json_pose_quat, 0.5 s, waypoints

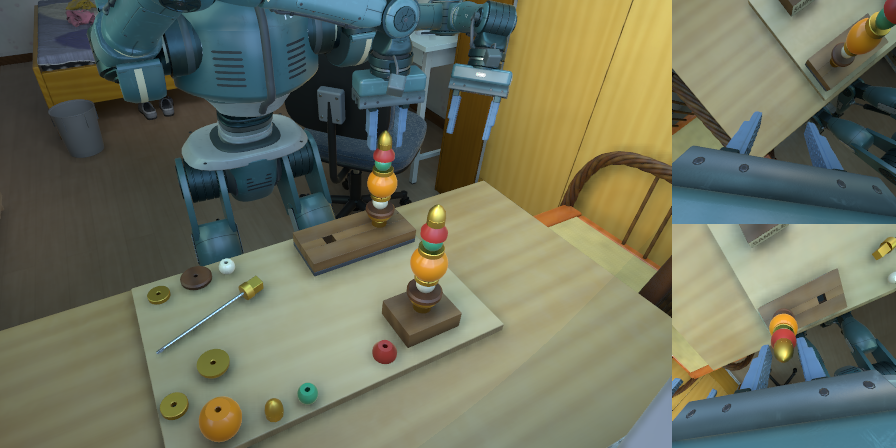R 335 142 1012, 0 0 -100, -21 -98 0, 36. L 306 357 969, 27 -32 -91, -77 -64 0, 60. Base. Camera 958 -255 1404, -71 34 -62, 44 90 0
{"right": {"position": [0.335, 0.142, 1.012], "rotation": [0.001, 0.995, -0.104, 0.000], "gripper": 0.036}, "left": {"position": [0.306, 0.357, 0.969], "rotation": [0.092, 0.884, -0.414, 0.196], "gripper": 0.060}, "base": [0.000, 0.000, 0.000]}

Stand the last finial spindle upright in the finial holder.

{"right": {"position": [0.335, 0.140, 1.053], "rotation": [0.001, 0.994, -0.113, -0.002]}}
